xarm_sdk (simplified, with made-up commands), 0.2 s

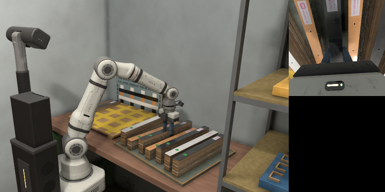R 470 -284 82, -1 0 -100, -24 -97 0, 35. Base. Camera -692 -918 694, 79 54 -30, 57 -82 2
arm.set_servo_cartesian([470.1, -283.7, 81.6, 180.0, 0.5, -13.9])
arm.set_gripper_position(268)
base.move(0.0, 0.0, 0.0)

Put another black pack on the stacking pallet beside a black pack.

arm.set_servo_cartesian([470.2, -283.6, 81.5, 180.0, 0.4, -13.9])
arm.set_gripper_position(0)
base.move(-0.2, 0.0, 0.0)
